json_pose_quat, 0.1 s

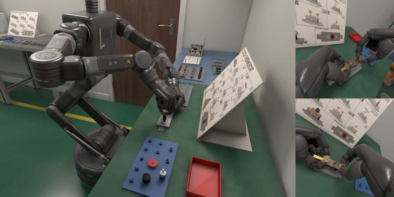R 508 -327 68, 0 0 -100, 99 -12 0, 12, tips 14 33 125, 24 61 125, 6 60 125, -10 40 62, -21 40 56. L 513 -265 34, -32 -82 -47, -93 36 0, 5, tips 15 -32 124, 16 -61 125, 7 -44 65, -10 -42 57, -21 -41 52. Base. Camera 628 -962 491, -25 83 -50, 95 30 1
{"right": {"position": [0.508, -0.327, 0.068], "rotation": [0.003, -0.749, -0.663, -0.001], "gripper": 0.012, "thumb": [0.014, 0.033, 0.125], "index": [0.024, 0.061, 0.125], "middle": [0.006, 0.060, 0.125], "ring": [-0.010, 0.040, 0.062], "little": [-0.021, 0.040, 0.056]}, "left": {"position": [0.513, -0.265, 0.034], "rotation": [0.423, 0.484, -0.708, 0.293], "gripper": 0.005, "thumb": [0.015, -0.032, 0.124], "index": [0.016, -0.061, 0.125], "middle": [0.007, -0.044, 0.065], "ring": [-0.010, -0.042, 0.057], "little": [-0.021, -0.041, 0.052]}, "base": [0.000, 0.000, 0.000]}

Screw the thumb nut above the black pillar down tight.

{"right": {"position": [0.509, -0.326, 0.068], "rotation": [0.003, -0.889, -0.458, -0.001], "gripper": 0.000, "thumb": [0.016, 0.042, 0.123], "index": [0.023, 0.056, 0.124], "middle": [0.006, 0.056, 0.124], "ring": [-0.010, 0.040, 0.059], "little": [-0.021, 0.040, 0.054]}, "left": {"position": [0.514, -0.265, 0.034], "rotation": [0.424, 0.484, -0.707, 0.292], "gripper": 0.000, "thumb": [0.016, -0.041, 0.122], "index": [0.016, -0.055, 0.123], "ring": [-0.010, -0.043, 0.057]}}
